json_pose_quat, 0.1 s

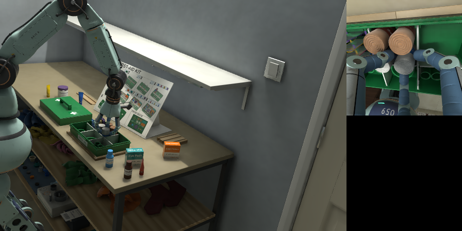R 375 -129 70, -1 19 -98, -59 -80 -15, 39, tips 0 -27 146, 23 13 147, -26 15 146. Base. Camera -406 -1406 779, 63 68 -38, 77 -63 14
{"arm": {"position": [0.375, -0.129, 0.070], "rotation": [0.090, -0.947, 0.306, 0.034], "gripper": 0.039, "thumb": [0.000, -0.027, 0.146], "index": [0.023, 0.013, 0.147], "middle": [-0.026, 0.015, 0.146]}, "base": [0.000, 0.000, 0.000]}

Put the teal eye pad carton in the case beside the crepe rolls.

{"arm": {"position": [0.376, -0.132, 0.091], "rotation": [0.090, -0.948, 0.304, 0.034], "gripper": 0.040, "thumb": [0.000, -0.028, 0.146], "index": [0.024, 0.013, 0.146], "middle": [-0.026, 0.014, 0.145]}}
